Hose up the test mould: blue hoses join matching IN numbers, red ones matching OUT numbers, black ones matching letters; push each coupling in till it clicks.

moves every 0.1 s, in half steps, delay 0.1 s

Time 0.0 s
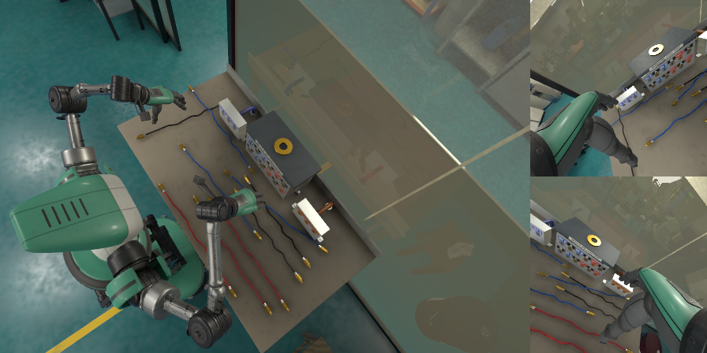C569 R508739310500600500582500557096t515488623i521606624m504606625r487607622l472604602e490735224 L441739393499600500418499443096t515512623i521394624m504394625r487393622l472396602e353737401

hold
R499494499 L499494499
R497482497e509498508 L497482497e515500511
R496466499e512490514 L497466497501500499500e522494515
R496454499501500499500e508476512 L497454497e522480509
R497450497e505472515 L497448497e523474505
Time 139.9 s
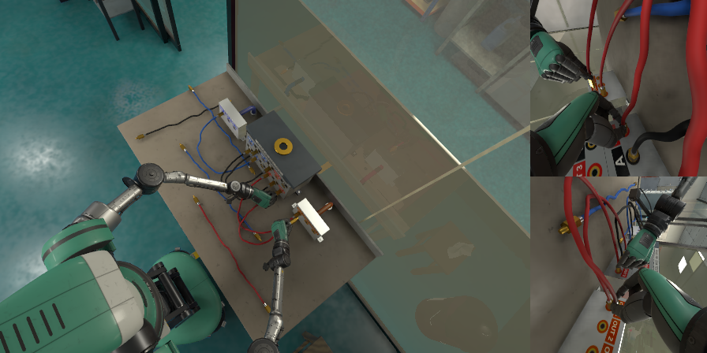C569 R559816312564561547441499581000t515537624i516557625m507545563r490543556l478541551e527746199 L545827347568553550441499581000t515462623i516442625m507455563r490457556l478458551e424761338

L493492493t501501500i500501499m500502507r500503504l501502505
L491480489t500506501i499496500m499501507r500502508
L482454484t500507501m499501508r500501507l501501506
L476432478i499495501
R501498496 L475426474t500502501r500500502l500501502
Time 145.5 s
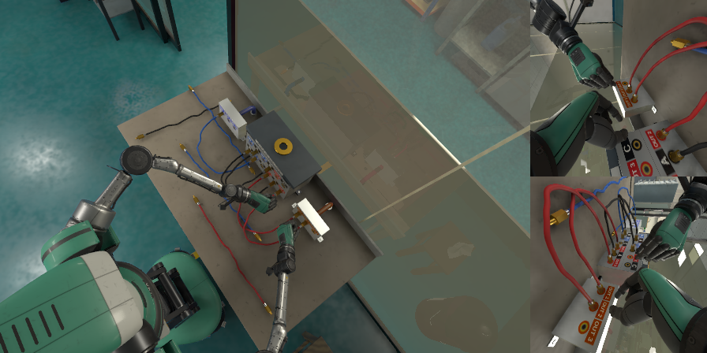C569 R562803305567561542448498585006t515531624i515562626m506543573r490540565l478539559e527737191 L539800334562559552436500577007t515469625i516438625m506457574r490460566l479461559e422728343

R464478483501530499500 L446490515499464499500e468486511
R465484485501530499500 L446494515500464500500e467510516
R467488489501530499500 L447494517500464500500e467516516
R467490492500528500500 L446496515500464500500e474512511
R466490490500528500500 L447494517500464500500e480502507
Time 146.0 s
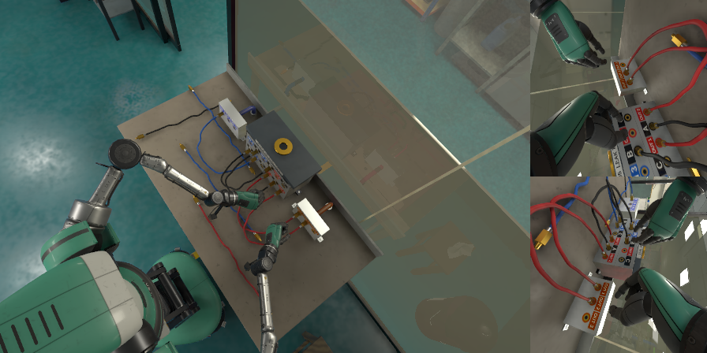C569 R553797300576561523473498596007t515531624i515562626m506544574r490540566l478539559e527746185 L524797339542559569415500552007t515469625i516438625m506457574r490460566l479461559e414726346

R470492489501528499500 L448494515501466501500e485500505
R476496491499524499500 L460494512501474501500e494496500
R483496495499516499500 L472498507500480500500
R491496498500508500500 L486498504
hold
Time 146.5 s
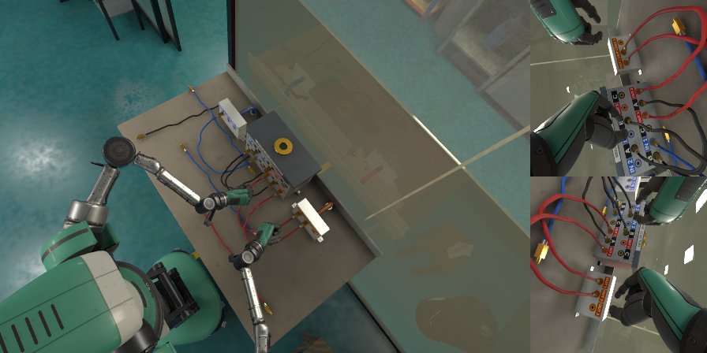C569 R546795298579561506493498600007t515531624i515562626m506544574r490540566l478539559e527749190 L512796343523559577404500529007t515469625i516438625m506457574r490460566l479461559e410726348

hold
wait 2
R500500500
B500503500
B501509500
B501517500
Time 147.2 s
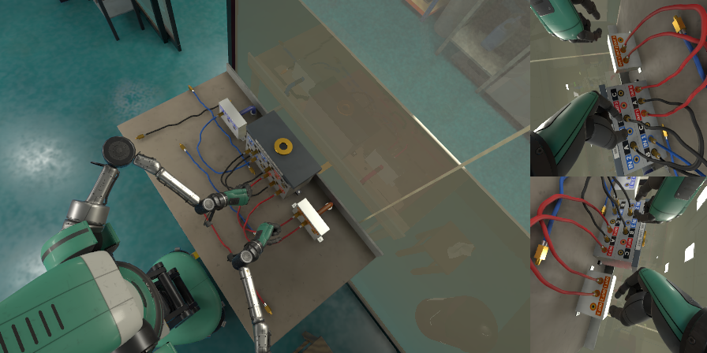C569 R545795298579561505495498600007t515531624i515562626m506544574r490540566l478539559e527749190 L510796344521559578403500526007t515469625i516438625m506457574r490460566l479461559e409726348

B501524500
B501531500
B502536499
B503542499
B503546500
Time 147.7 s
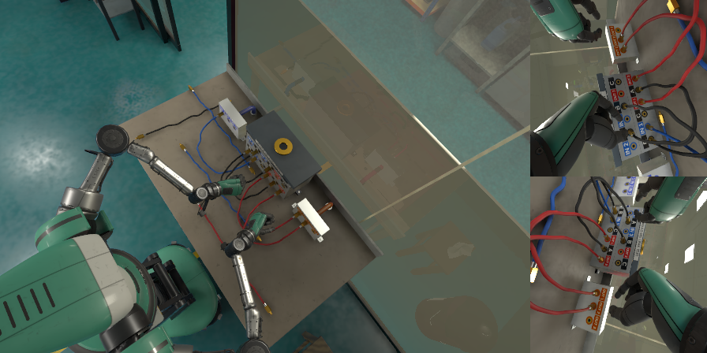C569 R537795309579561505495498600007t515531624i515562626m506544574r490540566l478539559e519749202 L503796355521559578404500526007t515469625i516438625m506457574r490460566l479461559e402726359

B503551500
B503555500
B503559499
B503561499
B503562499
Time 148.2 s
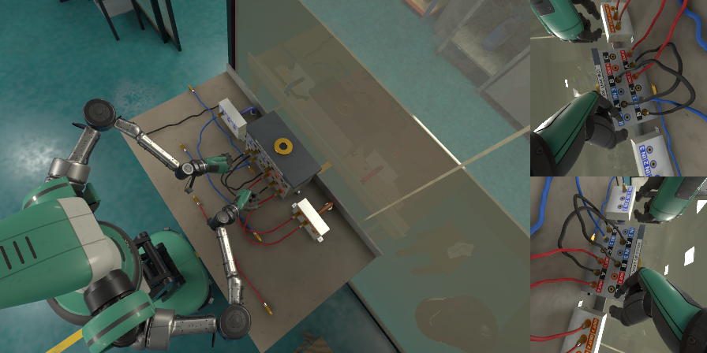C569 R522795333579561505496498600007t515531624i515562626m506544574r490540566l478539559e503749226 L488796379521559578404500526007t515469625i516438625m506457574r490460566l479461559e387726383

B503563500
B503564500
B504563500
B504562499
B503560499
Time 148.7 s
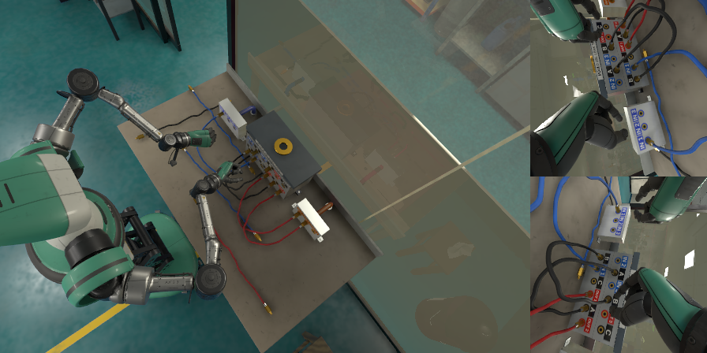C569 R505795359579561505496498600007t515531624i515562626m506544574r490540566l478539559e485749254 L471796405521559578404500527007t515469625i516438625m506457574r490460566l479461559e368726412

B503557500
B503553500
B502549500
B502544499
B502538500
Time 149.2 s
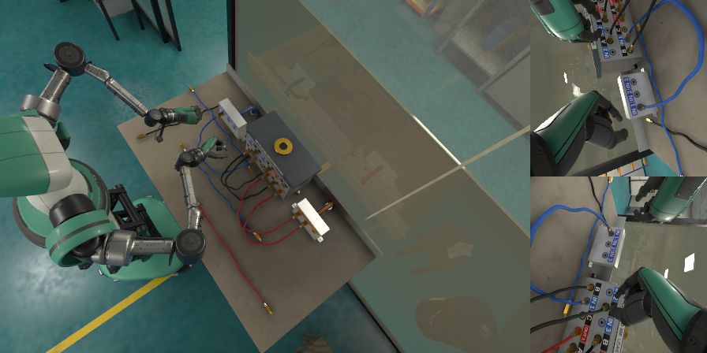C569 R488795385579561504496498600007t515531624i515562626m506544574r490540566l478539559e468749280 L454796432522559578404500527007t515469625i516438625m506457574r490460566l479461559e352726438

B502533500
B501527500
B501520499
B501513500
B501506500
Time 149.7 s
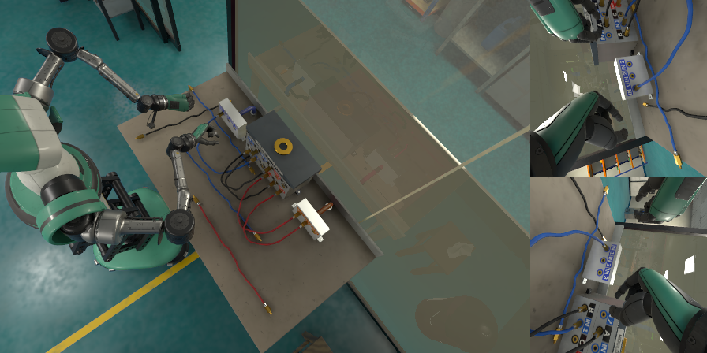C569 R478795401579561504496498600007t515531624i515562626m506544574r490540566l478539559e459749294 L443796448522559577404500527007t515469625i516438625m506457574r490460566l479461559e343726452

hold
hold
hold
hold
hold
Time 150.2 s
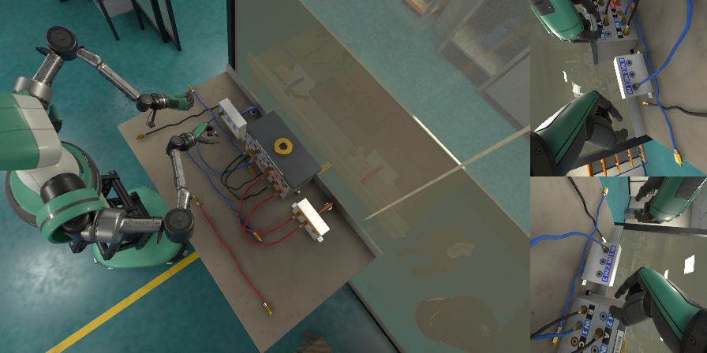C569 R478795402579561504496498600007t515531624i515562626m506544574r490540566l478539559e458749295 L443796448522559578404500527007t515469625i516438625m506457574r490460566l479461559e342726453

hold
L501498496
L504498487499502499500e497508503
L506496478e496524504
L506494473496502499500e499532504
